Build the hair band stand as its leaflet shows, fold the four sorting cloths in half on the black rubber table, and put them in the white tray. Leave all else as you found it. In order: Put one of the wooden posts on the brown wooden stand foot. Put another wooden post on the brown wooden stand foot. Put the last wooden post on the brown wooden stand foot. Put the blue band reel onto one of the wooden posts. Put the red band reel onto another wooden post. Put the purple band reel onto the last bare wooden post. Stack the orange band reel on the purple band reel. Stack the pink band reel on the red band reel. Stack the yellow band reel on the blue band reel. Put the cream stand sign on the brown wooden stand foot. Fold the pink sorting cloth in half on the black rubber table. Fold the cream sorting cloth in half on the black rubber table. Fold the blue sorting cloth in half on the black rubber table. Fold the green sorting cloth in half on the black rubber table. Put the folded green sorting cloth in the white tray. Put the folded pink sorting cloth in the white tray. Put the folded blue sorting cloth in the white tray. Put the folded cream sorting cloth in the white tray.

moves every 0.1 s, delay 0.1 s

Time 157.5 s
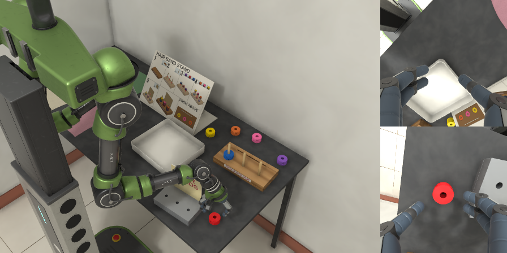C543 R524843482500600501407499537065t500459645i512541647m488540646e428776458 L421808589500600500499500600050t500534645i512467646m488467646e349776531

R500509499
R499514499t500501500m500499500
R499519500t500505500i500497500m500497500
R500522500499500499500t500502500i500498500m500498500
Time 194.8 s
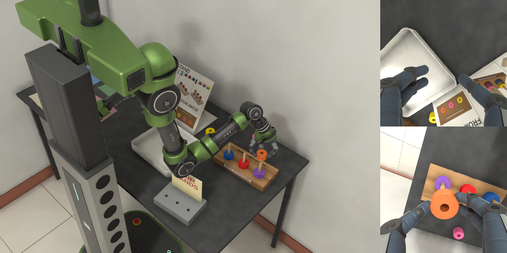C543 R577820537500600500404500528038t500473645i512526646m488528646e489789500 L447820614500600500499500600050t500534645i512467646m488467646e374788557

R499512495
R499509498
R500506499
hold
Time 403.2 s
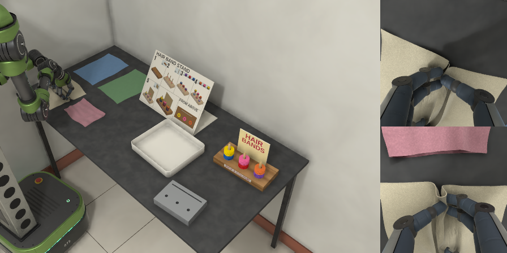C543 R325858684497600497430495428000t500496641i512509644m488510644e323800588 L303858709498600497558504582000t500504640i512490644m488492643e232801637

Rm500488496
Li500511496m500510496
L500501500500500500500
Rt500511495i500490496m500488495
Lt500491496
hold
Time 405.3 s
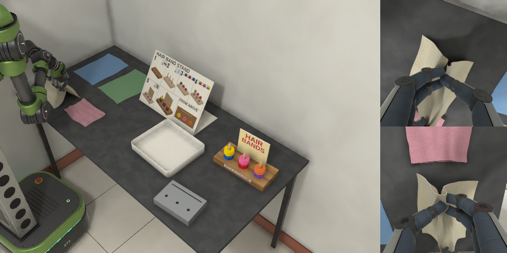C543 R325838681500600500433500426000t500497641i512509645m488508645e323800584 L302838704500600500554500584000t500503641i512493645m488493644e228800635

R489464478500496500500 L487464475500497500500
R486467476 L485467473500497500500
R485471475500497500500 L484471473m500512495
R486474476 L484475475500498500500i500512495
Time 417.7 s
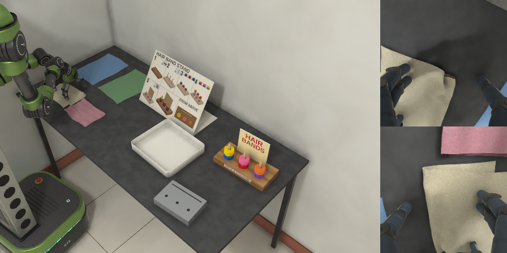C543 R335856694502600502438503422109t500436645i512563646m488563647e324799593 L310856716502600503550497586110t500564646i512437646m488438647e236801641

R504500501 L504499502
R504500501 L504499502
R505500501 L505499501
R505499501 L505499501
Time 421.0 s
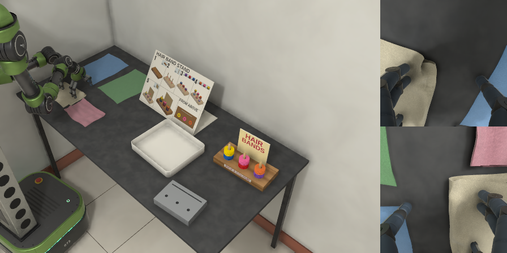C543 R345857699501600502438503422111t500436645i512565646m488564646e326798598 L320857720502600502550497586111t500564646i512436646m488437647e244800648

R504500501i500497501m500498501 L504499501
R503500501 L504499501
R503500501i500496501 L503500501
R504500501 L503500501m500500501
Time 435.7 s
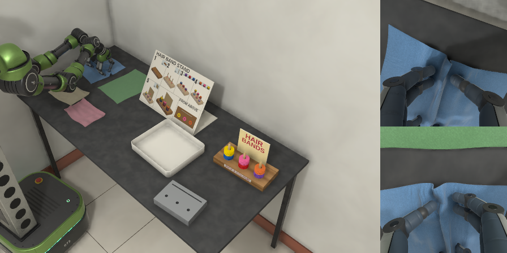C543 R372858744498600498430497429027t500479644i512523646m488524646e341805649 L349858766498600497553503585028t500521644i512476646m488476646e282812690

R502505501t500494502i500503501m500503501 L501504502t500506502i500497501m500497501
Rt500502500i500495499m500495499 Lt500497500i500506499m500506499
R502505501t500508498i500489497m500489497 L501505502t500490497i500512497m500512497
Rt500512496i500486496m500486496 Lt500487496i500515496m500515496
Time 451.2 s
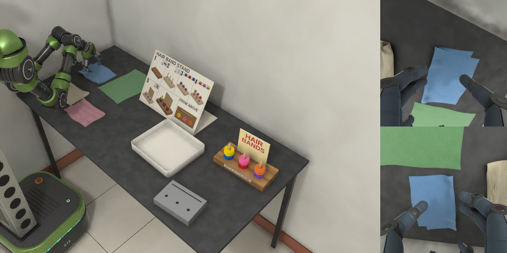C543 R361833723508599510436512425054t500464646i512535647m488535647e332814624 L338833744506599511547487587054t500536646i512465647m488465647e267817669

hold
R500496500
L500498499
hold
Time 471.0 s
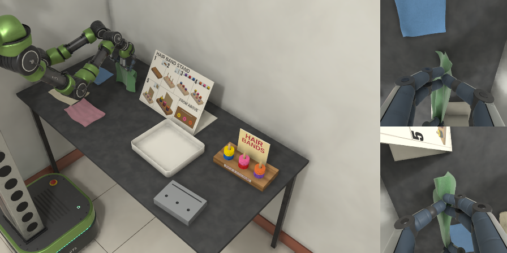C543 R416823703503600503427505432000t500495643i512507645m488507645e363787614 L396823725504600503574495568000t500505642i512493645m488493644e308786668

L499499500
hold
hold
hold
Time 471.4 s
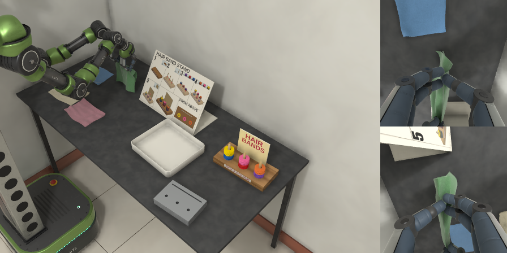C543 R416822703503600503427505432000t500495643i512507645m488507645e363787614 L396823725503600503574495568000t500505642i512493645m488493644e308786668

hold
hold
hold
hold
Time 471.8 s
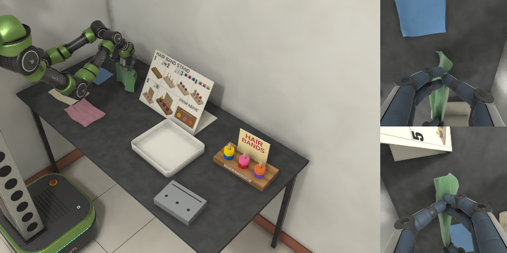C543 R416822703503600503427505432000t500495643i512507645m488507645e363787614 L396823725503600503574495568000t500505642i512493645m488493644e308786668

hold
hold
hold
hold
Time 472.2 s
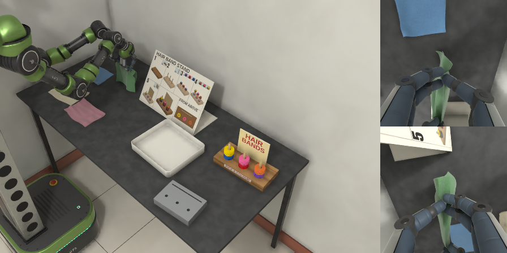C543 R416822703503600503427505432000t500495643i512507645m488507645e363787614 L396823725503600503573495568000t500505642i512493645m488493644e308786668

hold
hold
hold
hold
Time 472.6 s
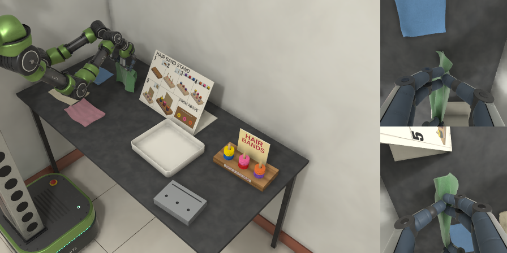C543 R416822703503600503427505432000t500495643i512507645m488507645e363787614 L396823725503600503574495568000t500505642i512493645m488493644e308786668

hold
hold
hold
hold
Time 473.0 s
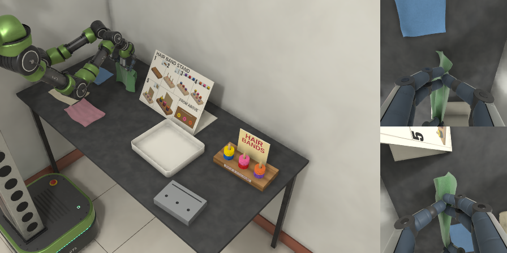C543 R416822703503600503427505432000t500495643i512507645m488507645e363787614 L396823725503600503574495568000t500505642i512493645m488493644e308786668

hold
hold
hold
hold
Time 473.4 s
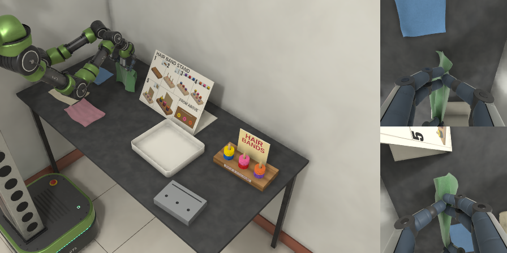C543 R416822703503600503427505432000t500495643i512507645m488507645e363787614 L396823725503600503574495568000t500505642i512493645m488493644e308786668

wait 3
R498501497501500498500 L498501498502500499500
R497504496502500497500 L496504496503499497500
R494508493505499495500 L493508492505498495500
R492511490507498493500 L491510490507498493500
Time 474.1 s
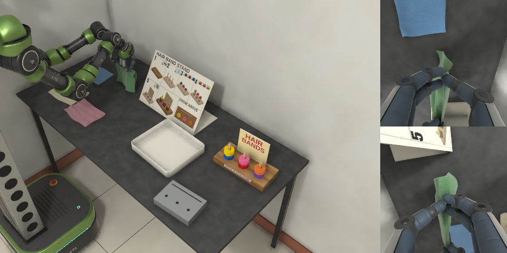C543 R416823703505600504427507432000t500495643i512507645m488507645e363788613 L396824724505600505573493568000t500505642i512493645m488493644e307787668

R489514487507498492500 L488514486507498493500
R487515484507498493500 L486515484507498493500
R484516482506499494500 L483516481506499494500
R482517480506499494500 L481516480506499494500
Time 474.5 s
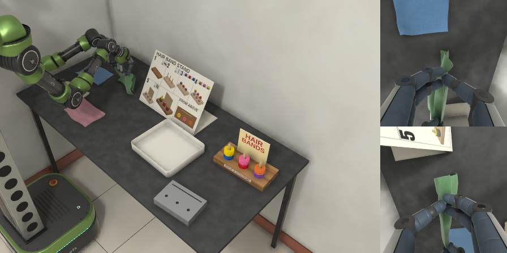C543 R413828699512599512429517432000t500495643i512507645m488507645e358794605 L392828720512599512571483569000t500505642i512493645m488493644e300793662

R482517480505499494500 L480516480505499494500
R482516480505499494500 L480515480505499494500
R483514481506498494500 L481515480505499494500m500512495
R483514481506498494500 L482514481506498495500t500487494
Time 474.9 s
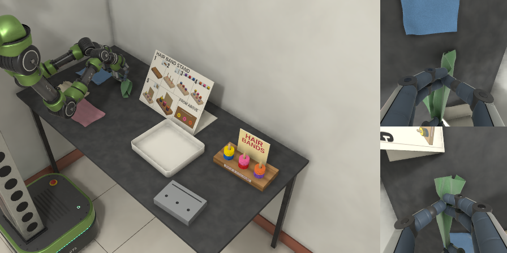C543 R408833693518597518431526432000t500495643i512507645m488507645e352800595 L387833714518597518569474568000t500505642i512498643m488493644e290799655

R484515482505499495500 L482515482506498495500
R484516482505499495500 L483515482505499495500
R484516482504499496500 L483516482504499496500t500487493i500507497m500513495
R484516482503499497500 L483516483503499497500
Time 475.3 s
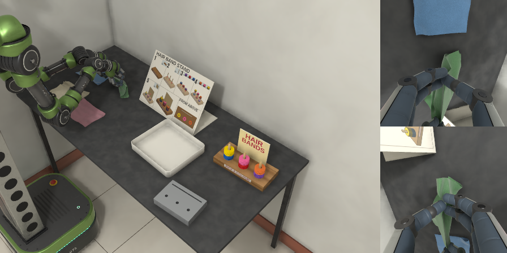C543 R403838688524594524434533433000t500495642i512507645m488507645e346803585 L382837709523594524566467567000t500504642i512498643m488492645e280803649

R485516483502499497500 L483516483503499497500
R485517484502500498500 L484517483i500508496
R485517484502500498500 L484517483502499498500t500486493m500514494
R485517483502500498500 L484517483502500498500
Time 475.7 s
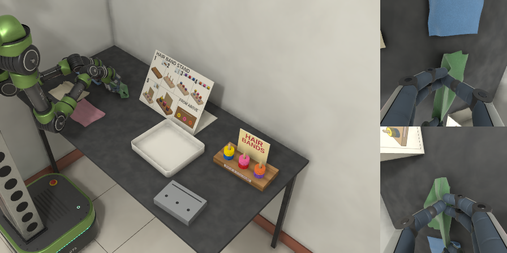C543 R398843683526593526435537433000t500495642i512507645m488507645e343805577 L377843704526593527564462567000t500504642i512498643m488493645e272805645

R485517483502499498500 L484518483502500498500
R485517483502499498500 L484518483502500498500
R485518483502499498500 L484518484502499498500
R485517484502500498500 L484517484502499498500
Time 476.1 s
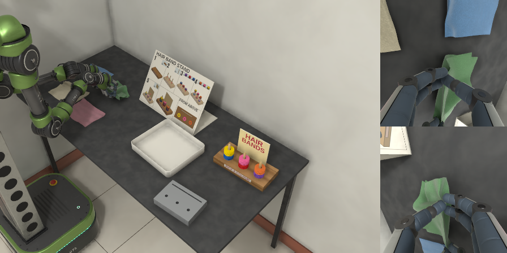C543 R393848678528592529437540434000t500495642i512507645m488507645e340806569 L372848699528592529563460566000t500504642i512498643m488492645e265806642

R488514487502500499500 L487514487
R491510490501500499500 L490510490
R495506494 L494505494501500499500
hold
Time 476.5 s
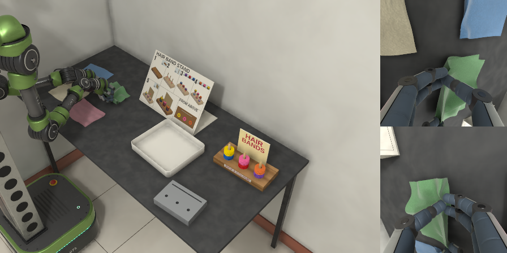C543 R390852674529591531438542434000t500495642i512507645m488507645e338806563 L368852695529591531562458566000t500504642i512498643m488492645e259806640

L498501499
hold
hold
hold
hold
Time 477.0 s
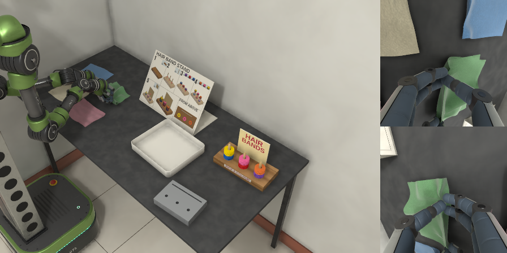C543 R389853674529591531438542434000t500495642i512507645m488507645e337806562 L368853694530590531562457566000t500504642i512498643m488492645e258806639

R499500498 L498500499
R497500496 L496500498
R495500494 L494500496500499501500
R494501492 L492500494
R494501492 L492500494
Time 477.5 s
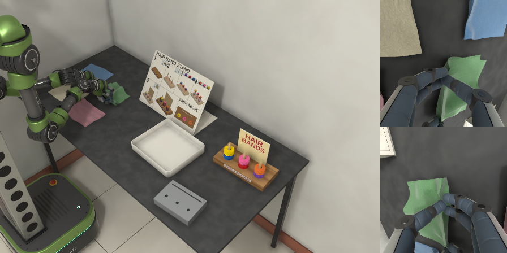C543 R389853673529591531438542434000t500495642i512507645m488507645e337806561 L367853693529590531562457566000t500504642i512498643m488492645e257806639

R495500492500500501500 L492500494499500501500
R495499493t500509496i500492497m500492497 L493499494t500491495i500504498m500510496
R495499493t500498500i500501500m500501500 L493499494499500501500t500502500i500495501m500501499
R495498493499500501500t500490503i500507502m500507502 L493498495t500511503i500488503m500494501
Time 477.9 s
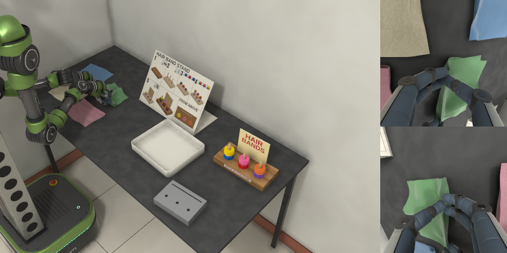C543 R387853671529591531438542434000t500495643i512507645m488507645e336806559 L365853691529591531562458566000t500504643i512497644m488492645e255806638

R495498493t500489503i500507501m500507502 L494498495499500501500t500511503
R495497495t500487502i500510501m500510501 L495497495499500501500t500514502i500488502m500490501
R495497495t500494501i500505500m500505500 L496497495t500506501i500494501m500494501
R495497496499500501500t500493500i500507500m500507500 L496497495499500501500t500507500i500493500m500493500
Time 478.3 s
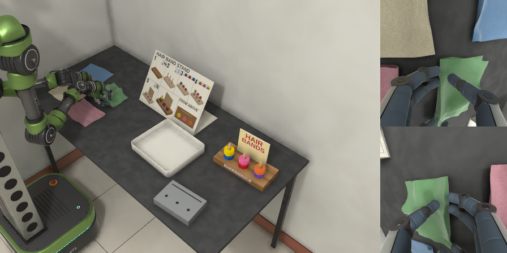C543 R385853669528591530437541434015t500483645i512516647m488515647e336806557 L363853690528591530563459567015t500517645i512485646m488485646e254806638

R495497495t500497500i500504500m500504500 L495496495i500495500m500495500
R496496496t500494500i500506500m500506500 L495496495t500506500i500493500m500494500
R496495496t500496500 L495495495499500501500i500496500
R496494496499500501500t500494500i500506500m500506500 L496494496t500505500i500494500m500494500
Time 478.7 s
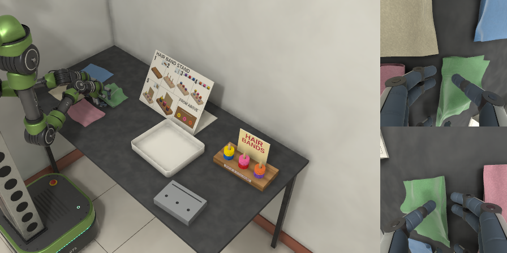C543 R384852667527592529437540433027t500477646i512521647m488521646e336806556 L362852689527592529563460567027t500523645i512478646m488479646e253806638

R497492497498500502500t500496500i500504500 L497492497498500502500t500504500
R499489499496500503500t500496500i500504500m500504500 L499489499497500503500t500504500i500496500m500496500
R501485501495500505500t500496500i500504500m500504500 L501486501495500505500t500504500i500496500m500496500
R504481505493500507500i500504500m500504500 L505481505493500506500i500496500m500496500
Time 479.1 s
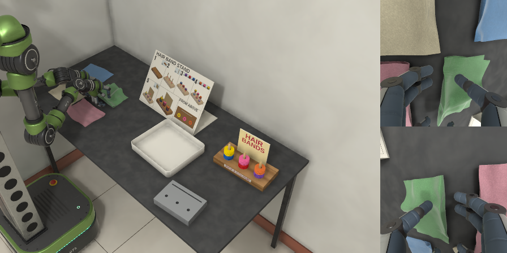C543 R383849667525593527436537433037t500472646i512526647m488526646e336806556 L361849688525593527564463568037t500528645i512474646m488474646e252806638

R508477509492500508500t500497500i500504500m500504500 L508477509492500508500t500504500i500496500m500496500
R512474513491500508500t500496500i500504500m500504500 L512474513491500508500t500504500i500496500m500496500
R515472516490500509500t500496500i500504500m500504500 L515472516491500509500t500504500i500496500m500496500
R516471518490500509500t500495500i500504500m500504500 L517471517490500509500t500504500i500496500m500496500
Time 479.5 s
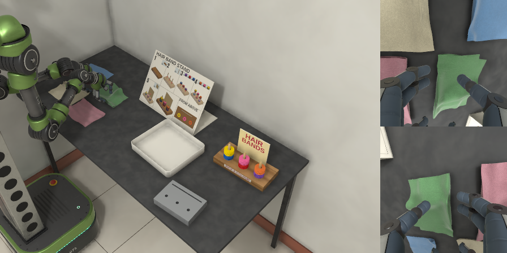C543 R386843670518597519433526430046t500468646i512531647m488531647e338806564 L364843691517597519566474571046t500532645i512469646m488469646e260806640

R517472518490500509500i500504500m500504500 L517472518490500509500t500504500i500496500m500496500
R515475515492499507500t500497500m500504500 L515475515492500508500
R512479512494499506500 L511480513494500506500t500502500
R507486507496500504500i500502500 L507486507496500504500
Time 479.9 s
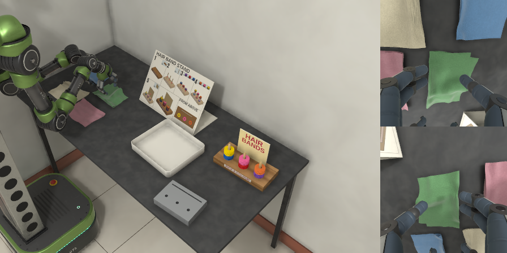C543 R391835675508599509432513428054t500464646i512535647m488535646e343805578 L369835696508599509568488573054t500536645i512465646m488465646e274805646

Ri500501500 Li500499500m500499500
hold
hold
hold
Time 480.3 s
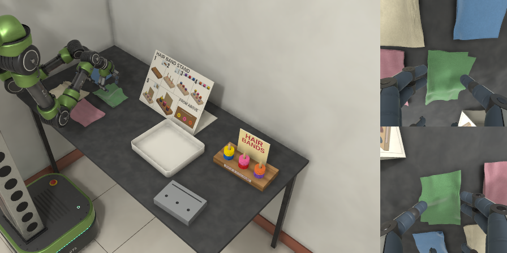C543 R392832676506600506431509428055t500463646i512536647m488536646e346804583 L370832697505600506568492573055t500537645i512465646m488465646e279804648

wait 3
R499499500
hold
hold
R500504501 L500504501
R502510503499500501500 L502510503499500501500
R505522506498499502500 L505521506497501502500
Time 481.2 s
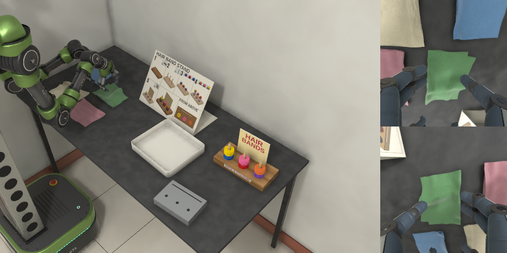C543 R392832676506600507431509428055t500463646i512536647m488536646e346804584 L370833697505600507568492573055t500537645i512464646m488464646e279804648

R509532509496499503500 L509531509496501503500
R511540511496499504500 L510539512496501504500
R511542511495500504500 L511542513496500504500
R510537509496500504500 L509537511496500503500
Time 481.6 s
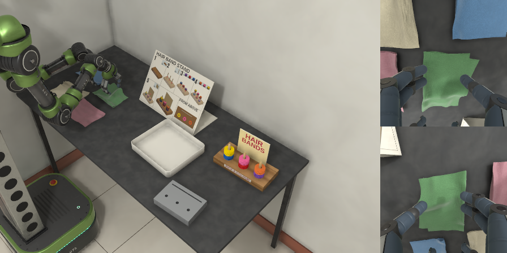C543 R395841679503600503432504427055t500463646i512536647m488536646e348803587 L372841700502600503569496573055t500537645i512464646m488464646e282803650

R507531507497500503500 L507531508497500502500
R505524505 L505524505498500501500
R502520502 L502520502
R501516501 L501516501
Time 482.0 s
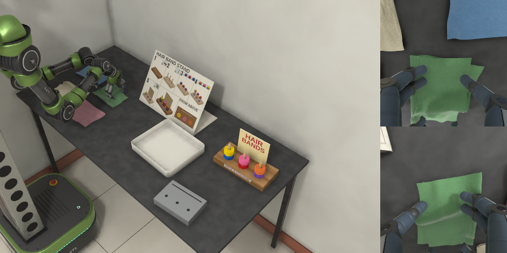C543 R397852682499600499432498427055t500463646i512536647m488536646e350801591 L375852703499600499569501573055t500537645i512464646m488464646e286801653

R500513500 L500513500
R500509500 L500509500
R500506500 L500506500
hold
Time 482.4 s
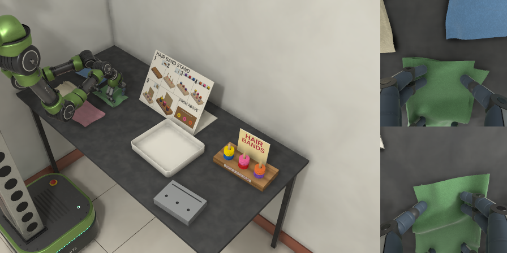C543 R398857682499600499432498427055t500463646i512536647m488536646e350801591 L376857703499600499569502573055t500537645i512464646m488464646e286801653

Rt500499500
Lt500501500
hold
Rt500498500
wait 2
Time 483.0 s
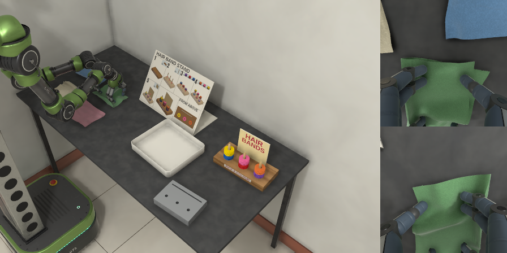C543 R398857682499600499432499427055t500464645i512536647m488536646e350801591 L376857703499600499569501573055t500536645i512464646m488464646e286801653

Rt500497501 L500501500
R500501500 L501501501t500502501
R501501500
R502501500499501500500 L502501502500501500500i500500501
L502501502
R502502500t500496500 L503501502t500503500
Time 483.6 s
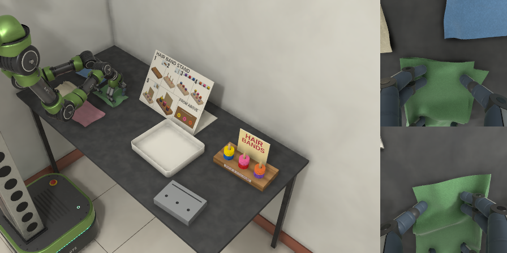C543 R398857682499600499431499427055t500464646i512536647m488536646e351801591 L376857704499600499569501572055t500536646i512463647m488464646e287801653

R502502500 L503501502
L503502502500501500500t500504500i500502500
R502501500500501501500 L503501502
Rt500497501 L503501502i500503499
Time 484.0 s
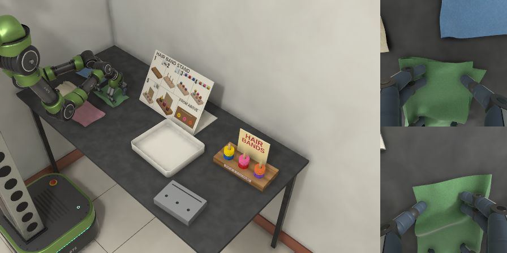C543 R399857683499600499431499427056t500463645i512536647m488536646e351801592 L377857704499600499570501572056t500537645i512462647m488464646e288800654

R502501500 L503501502500501500500
L502501502
R502501500499501500500 L502501502i500502500
L502501502
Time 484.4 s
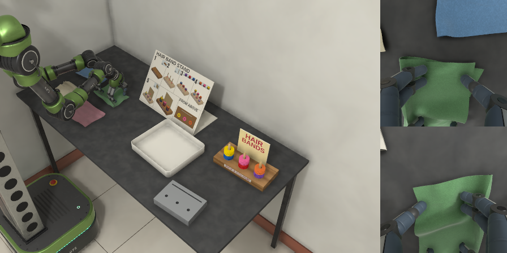C543 R399857683499600499431499428056t500462646i512536647m488536646e351801592 L378857705499600499570501571056t500537645i512464646m488464646e289800655

R502502500t500498500 L503501502499501500500
R502502500500501500500
L502501502
R502501499 L502501502
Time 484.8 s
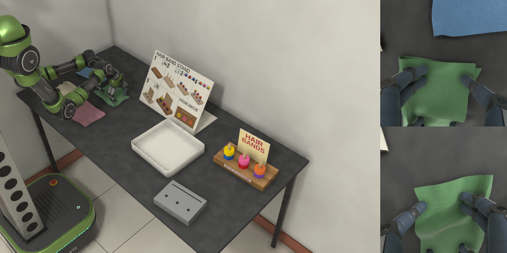C543 R400857683499600499430499429056t500463645i512536647m488536646e351801593 L379857706499600499571501571055t500537645i512465646m488464646e290799655

R502501499 L503501502500501500500i500500501
R502501500499501500500 L503501502
R502501500 L503501501
L503501502t500502501i500501500
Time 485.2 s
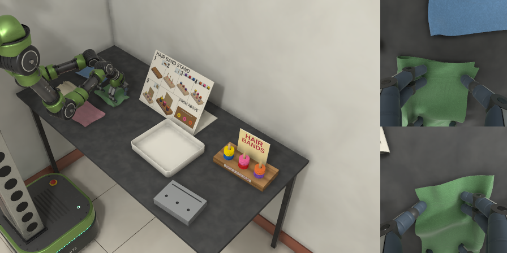C543 R400857683499600499429499429057t500462646i512536647m488536646e352800593 L380857706499600499571501570056t500537645i512464647m488464646e290799656

R502501500500501500500t500499500 L503501502500501500500i500501500
L503501502
R502501500 L503502501
R502501500 L503502501i500501499
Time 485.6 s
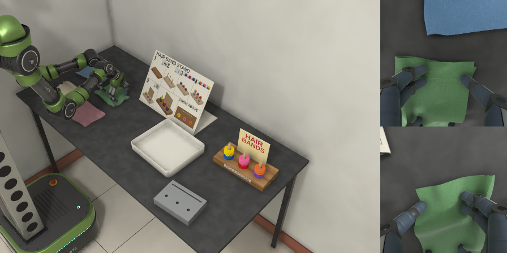C543 R401857684499600499429499430057t500463645i512537647m488536646e352800594 L381857707499600499572501570056t500537646i512464647m488464646e291799656

R502501500500501500500 L503502501500501500500
R502501500i500498500m500499500 L502502501
Lt500503500
hold
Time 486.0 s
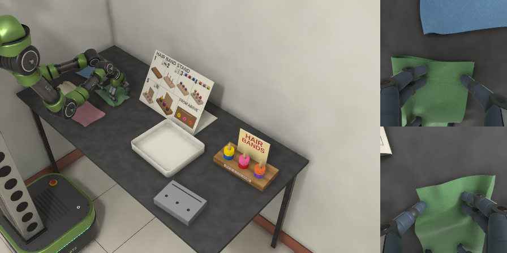C543 R401857684499600499428499430057t500463645i512537647m488536646e352800594 L381857708499600499572501569055t500536646i512464646m488464646e292798657

L500501500
Rt500499501i500497500
L500501500
hold
Ri500497500 Lt500504500
R500501499 Li500501501
R500499499t500498500 L500499499
R500496499 L500496499
R500490499 L500490499499500501500t500502500
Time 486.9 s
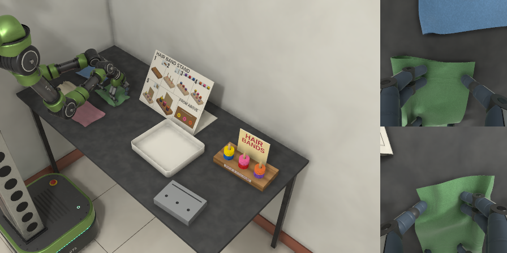C543 R402857684499600499428499430055t500463646i512536647m488536646e352800594 L382857708499600499572501569057t500538645i512464647m488464646e292798657

R499484499t500500499 L499483499i500501500
R497481497500501501500t500501499i500501500 L497480497t500492499i500506499m500505500
R495481494t500504500i500498500m500497500 L494481493t500485498i500511498m500510499
R491485491500500500500t500503500i500497500 L490486489500499500500t500498500i500502500m500503500
